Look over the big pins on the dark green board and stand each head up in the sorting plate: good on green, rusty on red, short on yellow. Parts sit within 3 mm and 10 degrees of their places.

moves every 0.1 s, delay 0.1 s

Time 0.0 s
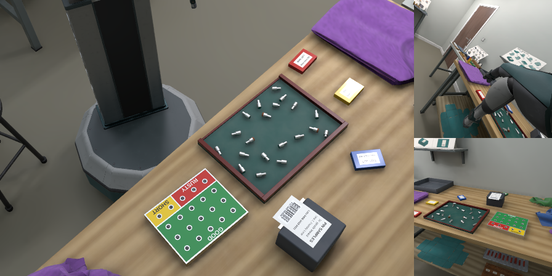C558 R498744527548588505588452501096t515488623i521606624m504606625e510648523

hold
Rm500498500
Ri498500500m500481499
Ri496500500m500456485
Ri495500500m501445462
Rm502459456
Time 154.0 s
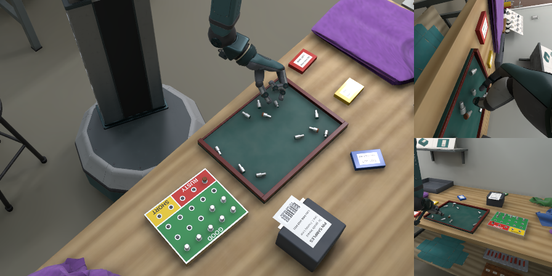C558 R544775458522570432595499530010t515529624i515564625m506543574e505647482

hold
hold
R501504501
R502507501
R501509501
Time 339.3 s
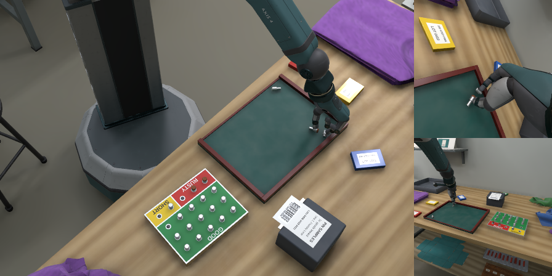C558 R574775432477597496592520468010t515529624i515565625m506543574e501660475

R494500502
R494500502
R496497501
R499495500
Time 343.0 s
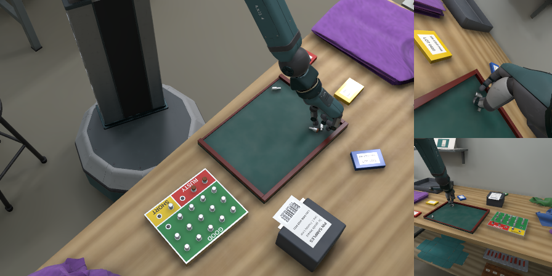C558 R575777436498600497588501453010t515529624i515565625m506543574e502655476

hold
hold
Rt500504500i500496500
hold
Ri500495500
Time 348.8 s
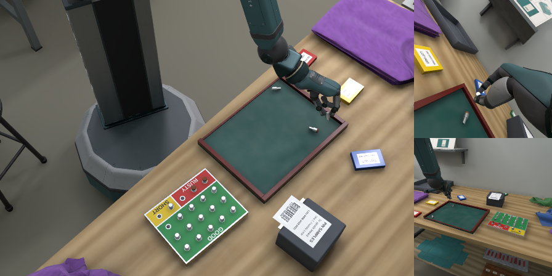C558 R576764437526594478585467460002t515534624i516556626m507544566e502645477

R490497483528526487500t501506498i501494498
R480498471526528487500t501507498m500500499
R468499460522528488500t501508498i501493497
R459501452518527489500t500505499i500496498m500500498
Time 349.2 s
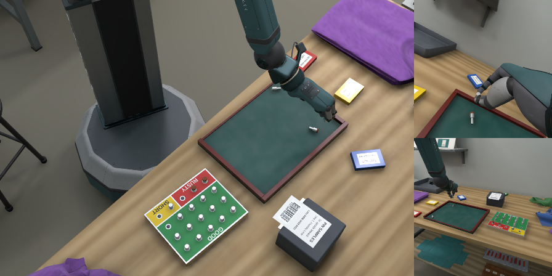C558 R573762432541591503558477422002t514534624i516556625m507544566e499643472

R453501449514525491500m499500500
R449502449511523493500t501506499i501495499
R446502451508521494500t501507498i501493498
R443503453507520495500t501508498i501492498m500500499
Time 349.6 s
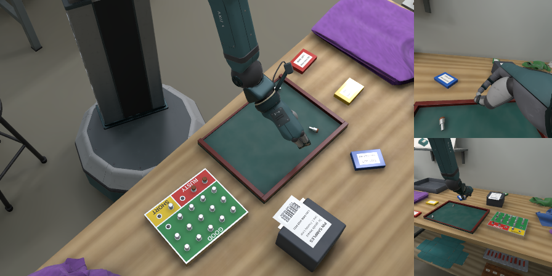C558 R556762412555584506524491403002t514534624i516557625m506544565e490643461

R441503456505518496500t501509498i501491497m501500498
R440502458503517497500t501510497i502490496
R438503462502515498500i502489496
R437503464501514499500t501509497i501491497m500501499
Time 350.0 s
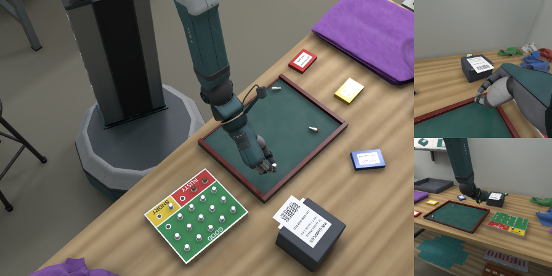C558 R533763394561579497498498400001t514534624i516556625m507544564e479642451

R435503467500513500500t501508498i501492498
R434503470500513500500t501509497i501491497
R432504473500513500500t501506499i501494498
R432504476499513500500t501507498i501493497
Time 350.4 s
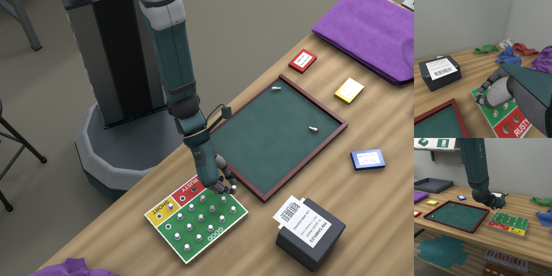C558 R511764382560579488481499402002t514534624i516556626m507545563e466642443

R431506480500513500500t501506499i501494498m500499501
R430506483500513500500t501507498i501493498
R436510487500512501500t501506498i501494498
R444514491500510501500t501505498i501495498
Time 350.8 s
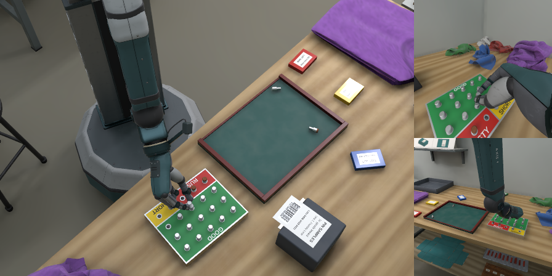C558 R484766373557579477463499407002t514534624i516556625m507545564e452643438

R464514495500506500500t501506498i501494498m500500501
R484511498499503500500t501505499i500496499
R496506499m500500502
Ri501495498
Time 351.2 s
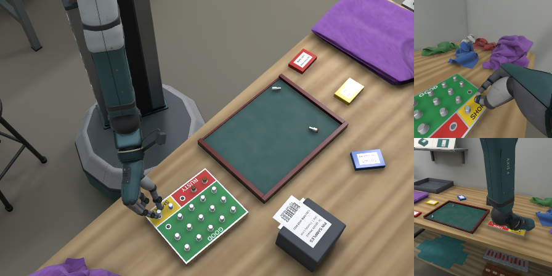C558 R465771369554579470452499412002t514534624i516556625m507544565e444648435

Rt501504499
hold
hold
R500503500501500500500
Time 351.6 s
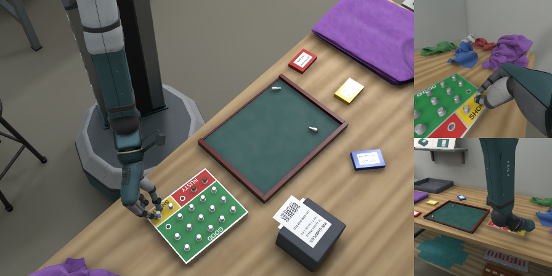C558 R465772369554579470452499412002t514534624i516556625m507545566e444648435

R500507500
R500507500
hold
hold
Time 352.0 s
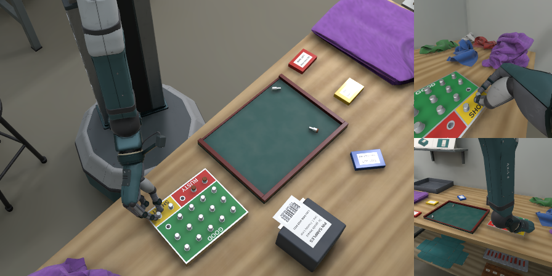C558 R465774369554579470452499412002t514533624i516556625m507545566e444650435

R499501500i500497499
R499502500t500502500i500499500
Rt500499500i500501500
R500502500t500497500i500503500
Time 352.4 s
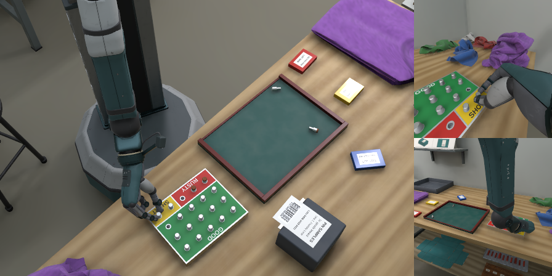C558 R465774369554579470452499412002t515533624i516556625m507545566e444650435

Rt500496500i500504500
hold
Rt499497500
R500499500t499493500i499506500m500500501
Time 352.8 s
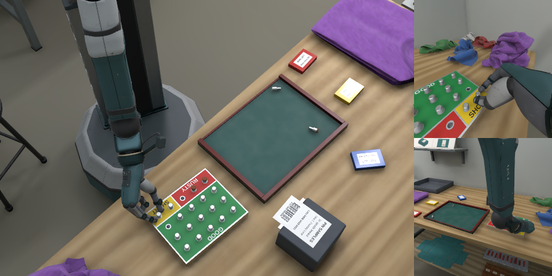C558 R465775369554579470452499412006t515531624i516560625m507545566e444651435

R500492500t499485500i499511500m500499503
R504484501500499501500t499486500i499511500m500499504
R522478504500492505500t500495500m500499504
R543478508500484509500t501501500m500499504
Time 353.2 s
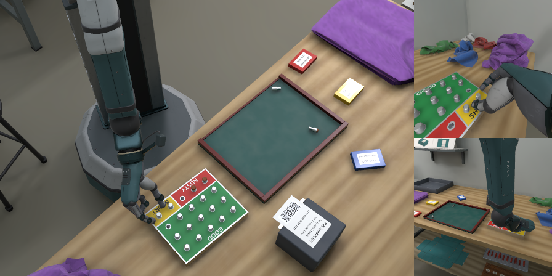C558 R465772369554579471453499412022t514519624i515570625m507544569e444648435

R561482512500478513500t501503500m499500504
R568489517500475514500
R571493521499474514500
R571495526499474514500
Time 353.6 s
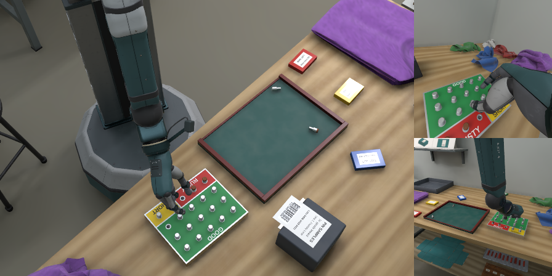C558 R486765374546587484479493402023t515520624i515573625m506543573e455640439

R570496529498473514500
R569497532497473514500
R567500536497473513500
R566500539496473512500
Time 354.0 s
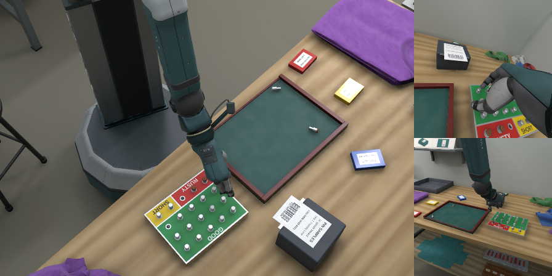C558 R513764386531595496518490402023t515521624i515573625m506543574e470637446

R563502543496473512500
R562503546495473512500
R558504549495473511500
R556505551495473511500
